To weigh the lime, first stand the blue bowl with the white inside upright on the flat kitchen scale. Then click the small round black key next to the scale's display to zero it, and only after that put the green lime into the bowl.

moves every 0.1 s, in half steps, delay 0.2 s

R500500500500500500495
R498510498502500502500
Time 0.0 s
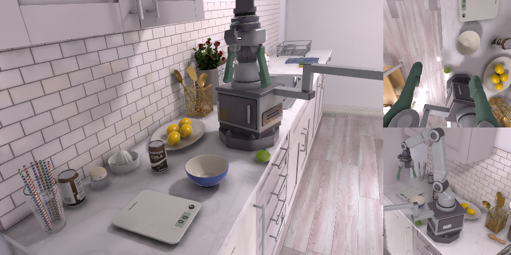C523 R535544415501600500431501572100

R494528494507498508487
R487550493513496513500
R483568489517496519486
R479580485522496523500
R477586484524494524486
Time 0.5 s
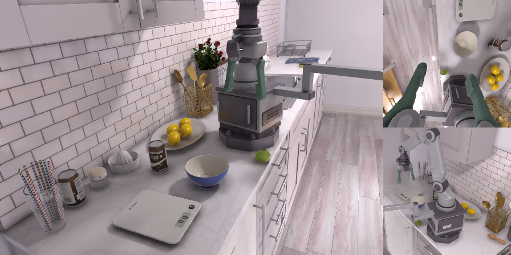C523 R532556413489599511430485570072

R477588486522494525500
R479588485522494525487
R477588484522494525500
R477588486522494523491
R477582490517496519500
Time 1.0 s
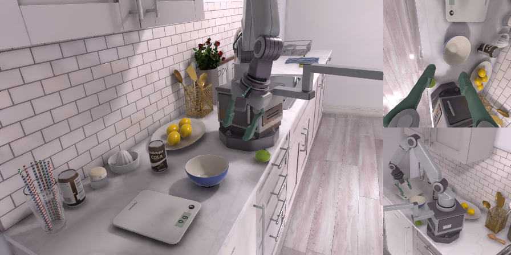C523 R526578409468590529434457561049

R480574495513496515500
R484558501509496509500
R490540503504498506500
R494522502
R498508502
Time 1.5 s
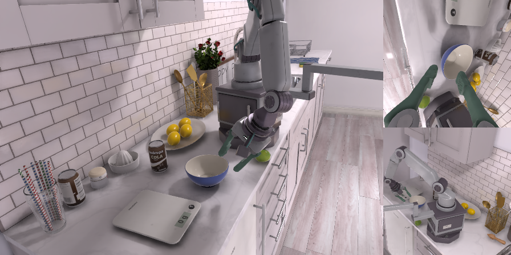C523 R521596408456581538438442553042

hold
R500500500
hold
R496512504
R489530511500500500495
R483548515
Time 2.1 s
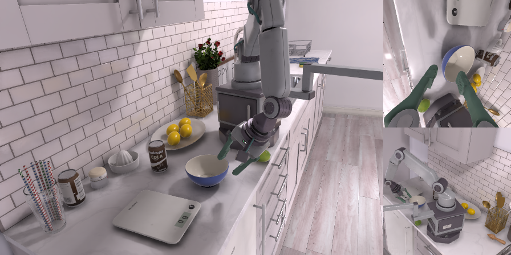C523 R520598408456581538438442553042

R481562517500500498492
R483556515
R489542513
R494524506
hold
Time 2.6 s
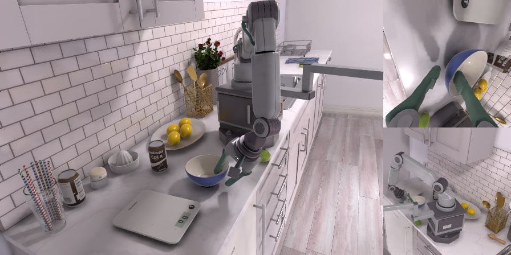C523 R516611412456581538438442553030

hold
R500500500500500500470
hold
hold
hold
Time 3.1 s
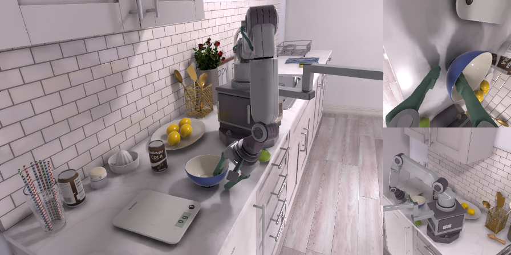C523 R516613412456582538438442553019

hold
hold
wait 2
R500480500
R498458498
R487438491500496502500
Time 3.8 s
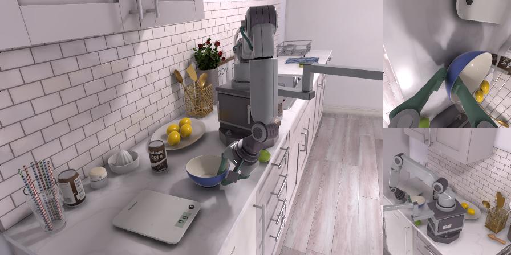C523 R516611412457582538438443553004

R472428478500490502500
R451446459502484502500
R432474444502478502500
R422492439500472502500
R420498437500472502500
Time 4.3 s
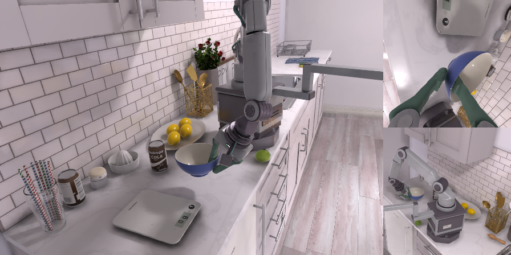C523 R506598404453582533432442546004

R421500435500472502500
R423500435500472502500
R432506442498476502500
R445516454498480502500
R466522472500486502500
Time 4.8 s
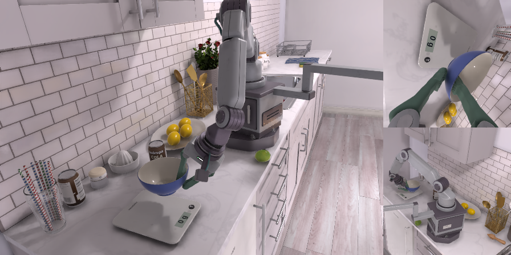C523 R485598388446582520423442528004

R485524487
R496516494
hold
hold
hold
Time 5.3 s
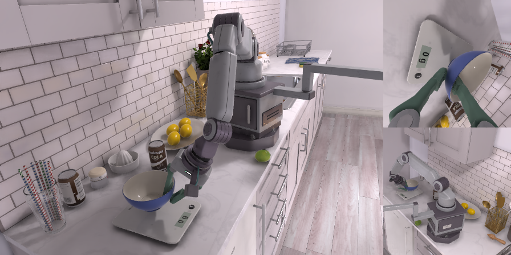C523 R480602384445582517422442524004

R498514504502500500500
R496530506504500500500
R496534506
R498528504502500500524
R500516502
hold
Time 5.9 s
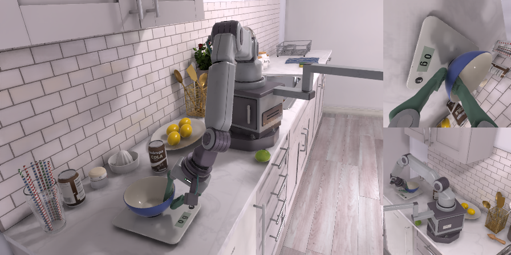C523 R480609385445582518421442523005

hold
hold
hold
R506482498
R512460497500500498496
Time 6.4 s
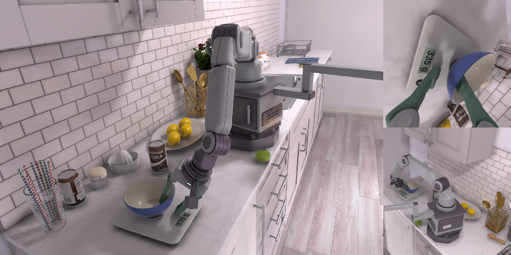C523 R480610385445582519421442522030

R524442496498496494500
R532438498497490490488
R536458506497484484500
R537484512495480478491
R533500516494478474500
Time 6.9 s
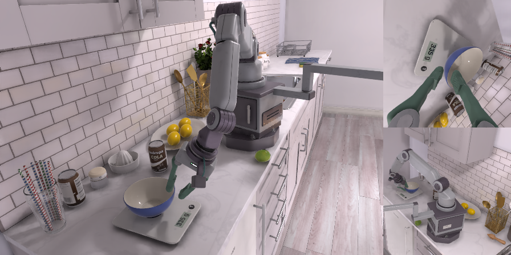C523 R488597386452587512415451516015

R531510516494476474491
R527528516496476474500
R519546515496480476500
R503556510497488484500
R492558505498494494500
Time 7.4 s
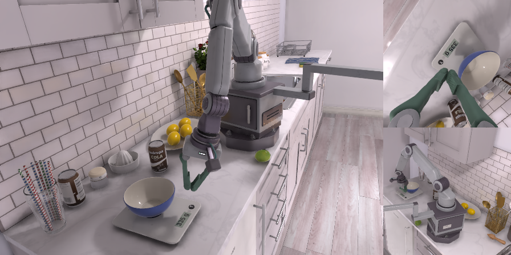C523 R494602389470595500405470500000

R490548501
R496534500500500500500
R498526500
R500520500
R500512500
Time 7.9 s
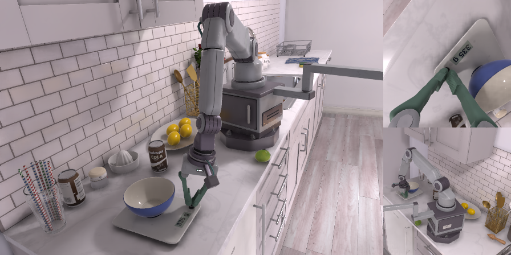C523 R492614390472596499404472498000

hold
hold
R502486502
R509462507504498500510
R526442522510492499509
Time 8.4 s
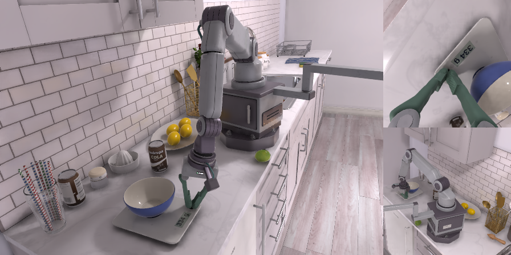C523 R493612390472596499404472498000

R547438541516486497519
R566454558524482494500
R579474569528478494519
R585484572530476496500
R585486574530476496512
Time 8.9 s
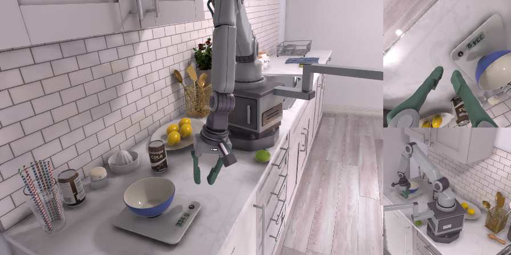C523 R509601404475596513405478478030

R585486574532476494500
R585486574532476494512
R583486575530476494500
R583486575530476494512
R583488575530478494500
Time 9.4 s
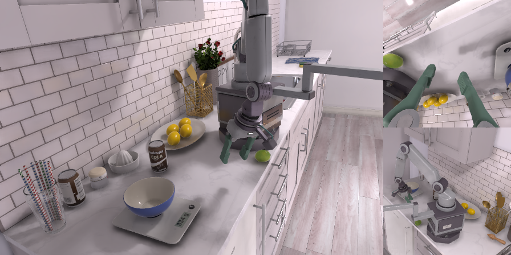C523 R532597424473591532413491452055

R581488573530478494509
R575498567526480494500
R566508560522484497500
R549516543514492497500
R530518526508496497500
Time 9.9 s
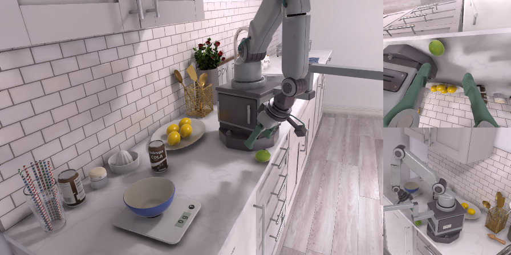C523 R550596440469583546422505438070

R513514511
R504506502
hold
hold
R500522504496502500496
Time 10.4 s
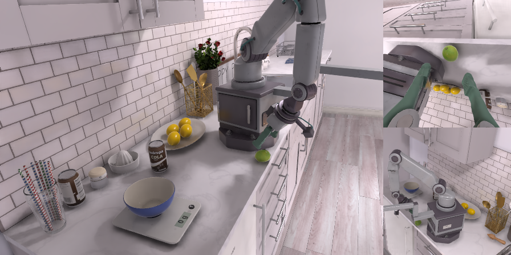C523 R554599443469582548423508436070

R501548508494504500490
R499564512492504501500
R499566512492504501497
R497554512
R497538508
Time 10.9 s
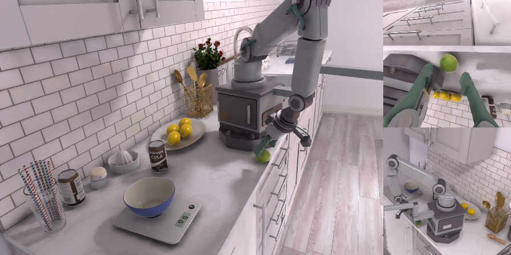C523 R554611445470584545421504438057

R498518504
R500504500
hold
R500500500500500500481
R500500500
hold
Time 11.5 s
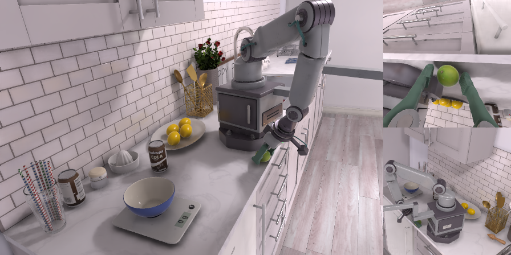C523 R553616446470585544421504438057

hold
hold
R500500500500500500493
R500500500500500500504
hold
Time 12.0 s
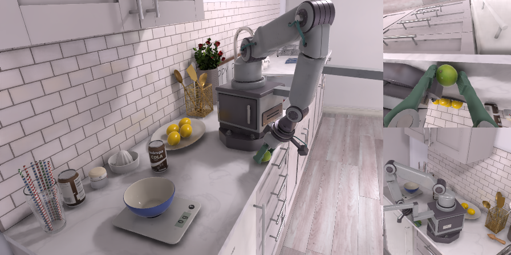C523 R553616446470584544421504438042

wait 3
R502478498
R502450496
R504422494
R501404488
R487400479496502498500
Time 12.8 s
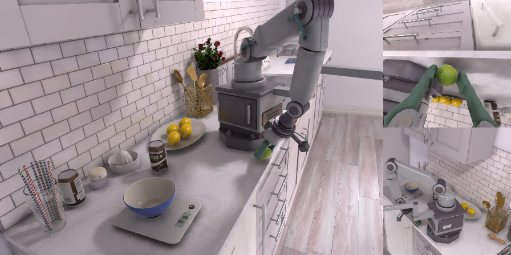C523 R554607446470585544421504438042

R466410470494504496500
R439442458490506495500
R418474445485508493500
R406492440482508493500
R406500440482508493500
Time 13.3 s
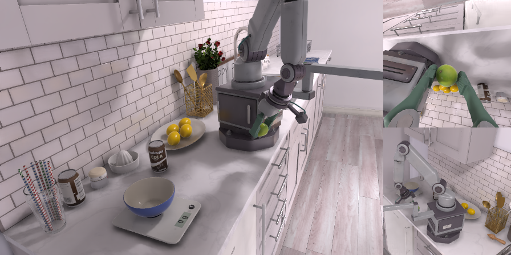C523 R545588438476589539419504441042

R404502438481508491500
R404502438481506491500
R402502438480508493500
R402502438480508493500
R402502438482508493500
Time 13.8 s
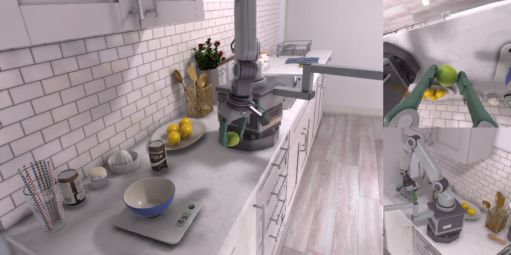C523 R517587420487596524415501448042

R402502440482508493500
R402502440482508493500
R402504438481508491500
R402510438483508493500
R406518442486506495500
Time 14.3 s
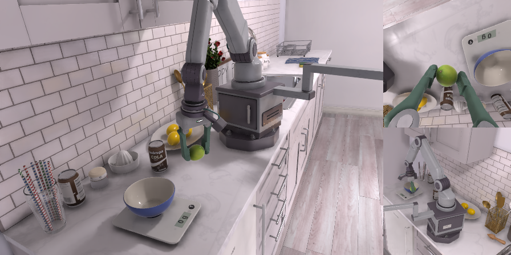C523 R493587405496599509411501454042

R412524446490504497500
R425528453
R444526466
R464520476498502502500
R481510487
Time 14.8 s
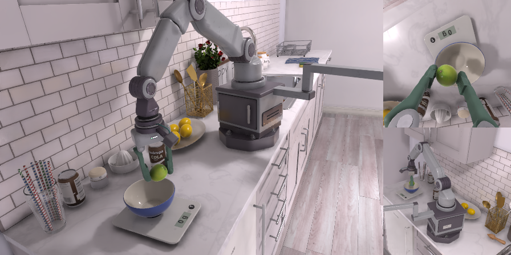C523 R471592391501600501410501457042

hold
hold
hold
R498520500
R498540498
R496554498
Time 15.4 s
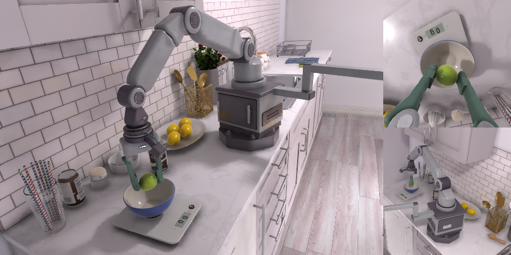C523 R468594389500600500409500458042

R496556498
R498546500
R500532500500500500510
R500516500
hold
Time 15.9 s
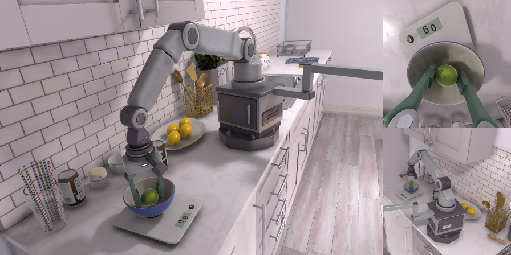C523 R467608389500600500409500458042

hold
hold
hold
R500482500500500500505
R500462500500500500523
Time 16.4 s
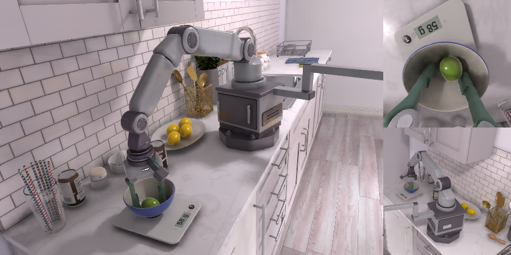C523 R467609389500600500409500458052

R500440500
R502422502500500500521
R509414511
R517416521500500500512
R522428527
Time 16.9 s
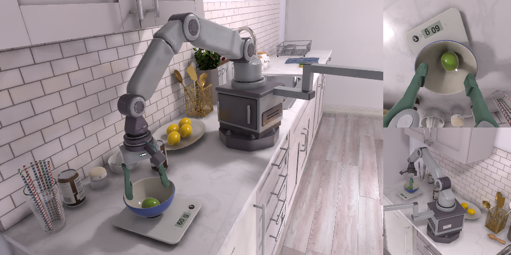C523 R467594389500600500409500458090

R522444529500500500503
R518460523
R513474515
R507488508
hold
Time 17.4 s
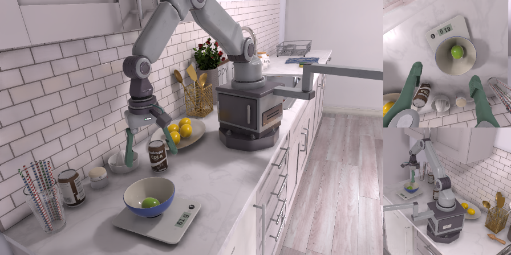C523 R472579396499600499409499458100

hold
hold
hold
hold
hold
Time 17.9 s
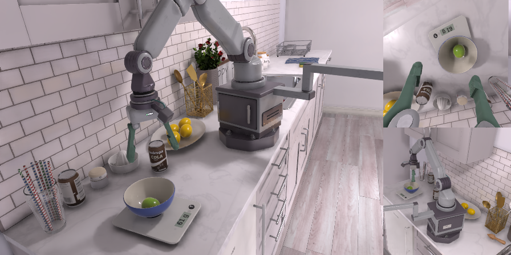C523 R473578396500600500409499458100

hold
hold
hold
hold
hold
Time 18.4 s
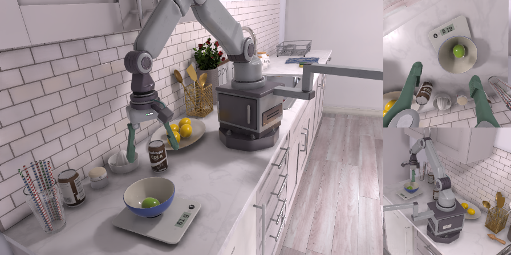C523 R473578396500600500409499458100

done
